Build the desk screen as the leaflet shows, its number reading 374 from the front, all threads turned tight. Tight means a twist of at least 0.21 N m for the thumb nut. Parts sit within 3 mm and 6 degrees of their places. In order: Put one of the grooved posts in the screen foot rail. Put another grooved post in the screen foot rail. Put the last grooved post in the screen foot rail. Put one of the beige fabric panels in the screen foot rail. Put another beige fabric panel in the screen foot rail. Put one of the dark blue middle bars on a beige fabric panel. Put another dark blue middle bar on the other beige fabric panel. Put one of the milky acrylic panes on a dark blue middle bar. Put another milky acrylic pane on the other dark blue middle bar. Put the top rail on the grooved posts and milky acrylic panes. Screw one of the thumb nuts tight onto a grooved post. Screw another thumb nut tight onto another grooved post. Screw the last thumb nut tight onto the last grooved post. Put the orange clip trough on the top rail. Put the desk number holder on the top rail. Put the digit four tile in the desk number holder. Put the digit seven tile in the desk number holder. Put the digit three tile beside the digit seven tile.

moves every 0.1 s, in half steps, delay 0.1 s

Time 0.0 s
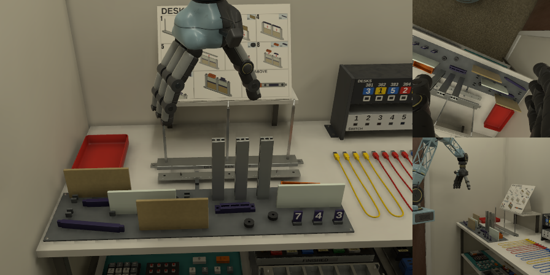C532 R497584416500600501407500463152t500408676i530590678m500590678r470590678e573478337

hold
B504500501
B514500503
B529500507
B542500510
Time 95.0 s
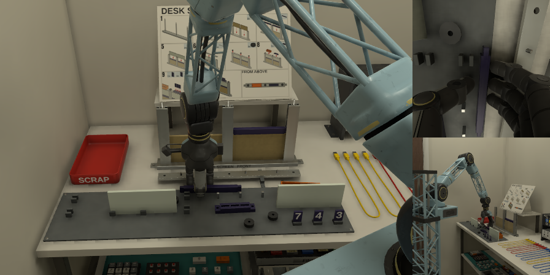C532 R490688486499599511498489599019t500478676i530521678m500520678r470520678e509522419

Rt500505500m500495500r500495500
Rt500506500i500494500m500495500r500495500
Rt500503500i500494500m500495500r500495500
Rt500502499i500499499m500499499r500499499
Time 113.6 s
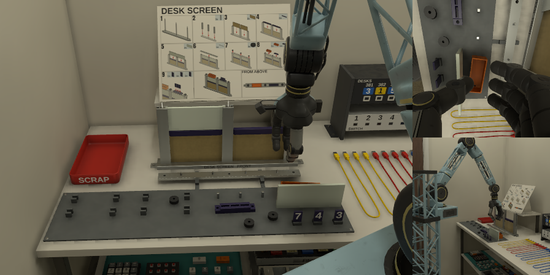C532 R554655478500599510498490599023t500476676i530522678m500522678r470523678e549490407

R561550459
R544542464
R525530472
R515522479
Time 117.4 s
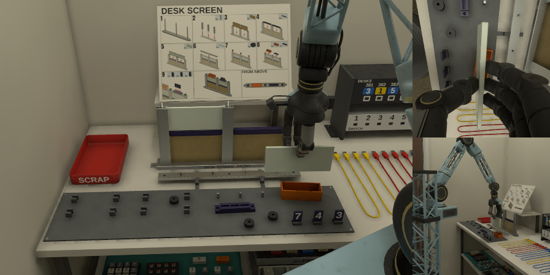C532 R556644479499600510499490600003t500486676i530512678m500512678r470512678e551484400

R466416570
R466420575
R468424578
R467428581
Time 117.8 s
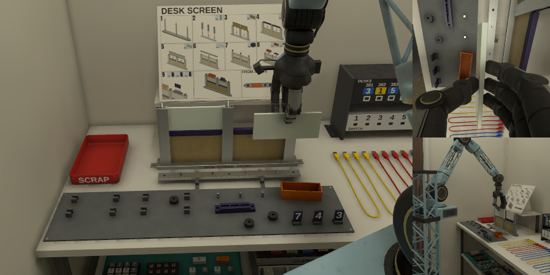C532 R550629491500599510498490599003t500486676i530512678m500512678r470512678e549484398

R466434586
R466442590
R469460591
R473482585
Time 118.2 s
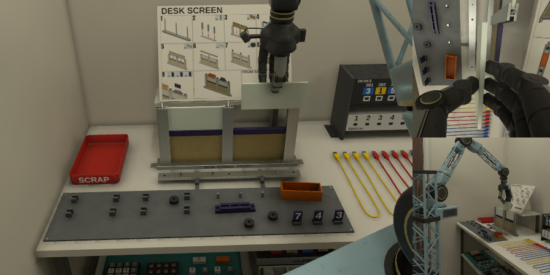C532 R543615509500599510498490599003t500486676i530512678m500512678r470512678e546487403

R479516565
R486538545
R492542523
R497532508
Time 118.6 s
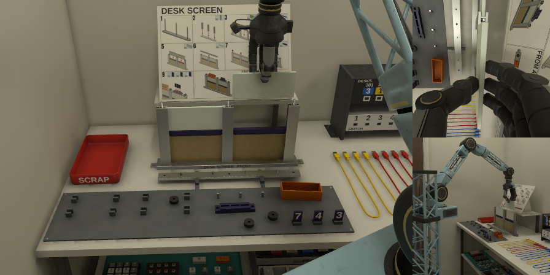C532 R538616523500600510498490600003t500486676i530512678m500512678r470512678e543496413

R501518497503500501500
hold
hold
hold
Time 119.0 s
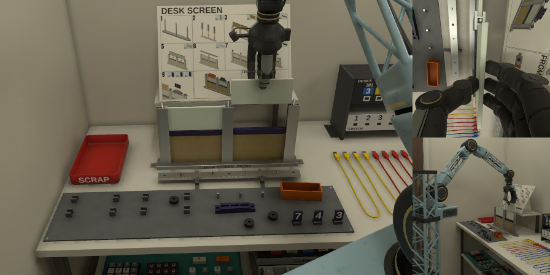C532 R538621524499599511498489599003t500486676i530512678m500512678r470512678e543497415

hold
R501502502
R501506502
R501510502
R500510500
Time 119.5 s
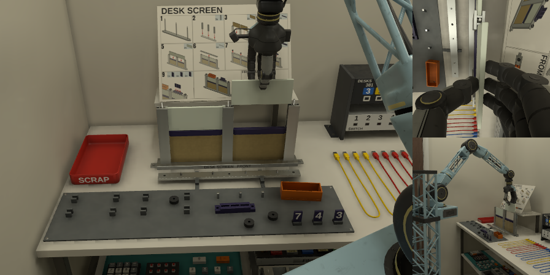C532 R538622524499599511498489599003t500486676i530512678m500512678r470512678e543498415

R500510500
R500510500e492504501
hold
hold
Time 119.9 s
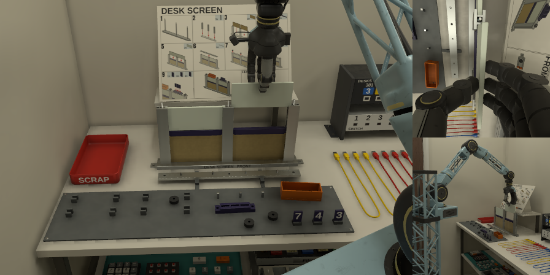C532 R538624524499599511498489599003t500486676i530512678m500512678r470512678e541499416

hold
R500514500
R499532498
R499550498
R500558500
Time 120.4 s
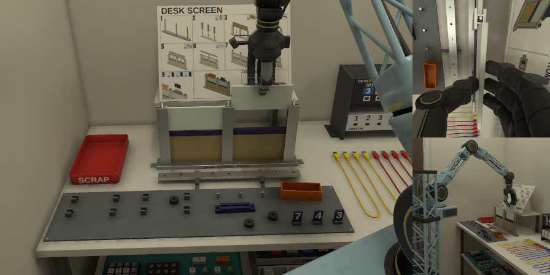C532 R537629524499599511498489599003t500486676i530512678m500512678r470512678e541501418

R500556500
R502550499
R500536500
R499524498
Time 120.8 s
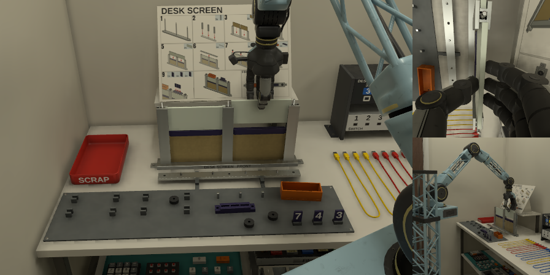C532 R538639524499599511498489599003t500486676i530512678m500512678r470512678e540505422

R497512499
hold
R500498500
hold
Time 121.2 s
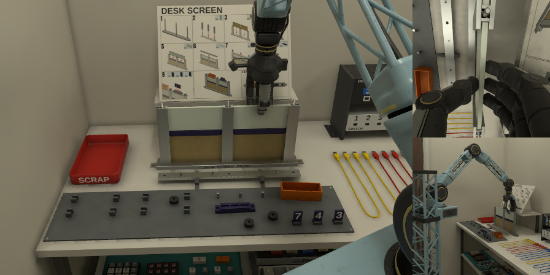C532 R537642524499599511498489599003t500486676i530512678m500512678r470512678e540506423

Rt500509497i500495498m500495498r500495498
R500500500t500503499i500498499m500498499r500498499
Rt500499500i500501500m500501500r500501500
hold
R500496500t500499500i500501500m500501500r500501500
R500480500i500501500m500501500r500501500
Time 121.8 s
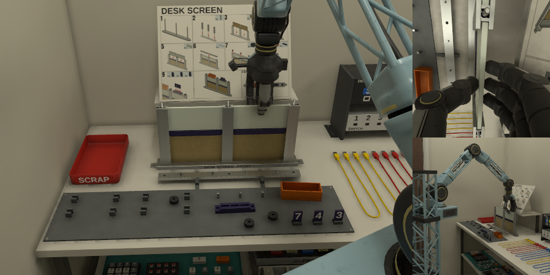C532 R537642524499599511498489599006t500484676i530513678m500513679r470514678e540506423

R501462497t500497500i500503500m500503500r500503500
R499448492t500493500i500507500m500507500r500506500
R497452482t500490500i500510500m500510500r500510500
R489474459t500488500i500511500m500511500r500511500
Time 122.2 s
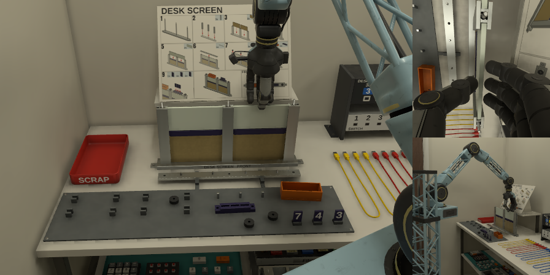C532 R537636524499599511498489599011t500482676i530516678m500516679r470516678e541503420

R485502437497500499500t500488500i500512500m500512500r500512500
R473534425t500490500i500510500m500510500r500510500
R465558426497500499500
R457576433496500500500r500503500
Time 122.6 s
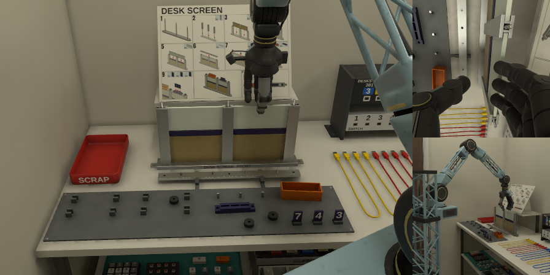C532 R534635512499599511498489599037t500469676i530529678m500529679r470529678e539497413

R452584446
R450592462
R449596476497498499500
R451598492e456560540
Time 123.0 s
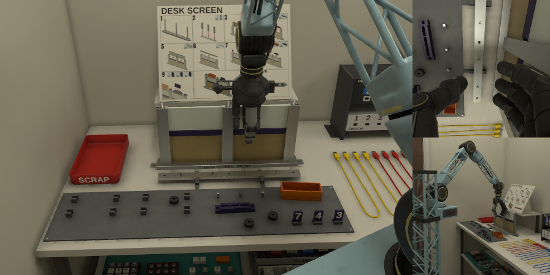C532 R524653501500600509498491600043t500466676i530532678m500533679r470532678e533501415

R454594504496500502500e459566543
R464582508
R477568512
R487550510
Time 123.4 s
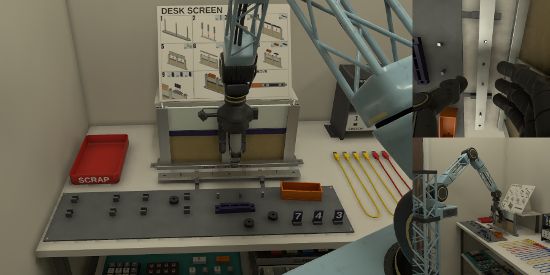C532 R514674501500600506498494600043t500466676i530533678m500533679r470532678e523517425

R492534508
R499516503500500500500
hold
hold
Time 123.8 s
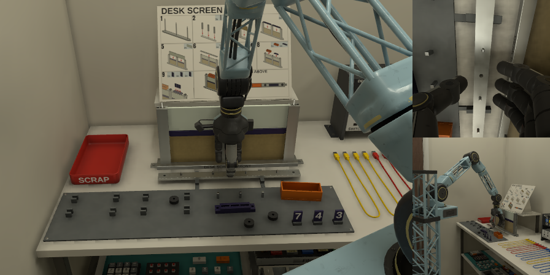C532 R513680502500600506498494600043t500466676i530533678m500533679r470532678e522521427

hold
R500518500t500504500i500496500m500496500r500496500
R500536500t500504499i500498499m500497499r500498500
R500546500t500502500i500498500
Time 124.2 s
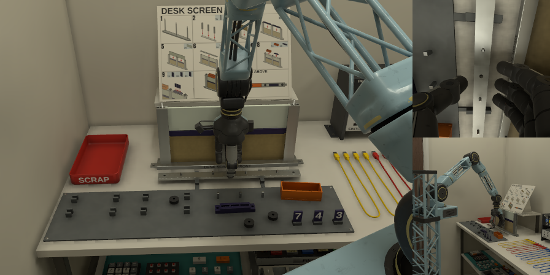C532 R513682502500600506498494600041t500467676i530531678m500531679r470531678e522521428

R498536501t500502500i500499500m500498500r500499500
R499522498t500506498i500497499m500497499r500497499
Rt500501500i500499500m500499500r500498500
Ri500499500r500499500
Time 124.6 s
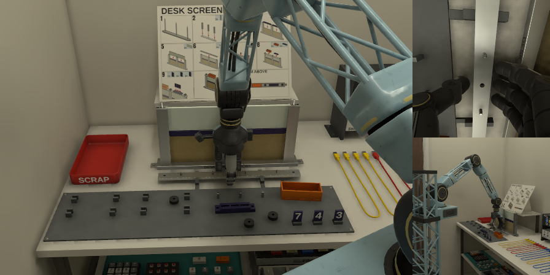C532 R513689502500600506498494600033t500471675i530529678m500528678r470528678e521527431

hold
Rt500501500i500499500m500499500r500499500
Rt500505500i500495500m500496500r500495500
Ri500492500m500492500
Rt500505500i500495500m500496500r500495500
Rt500505500i500495500m500496500r500501500
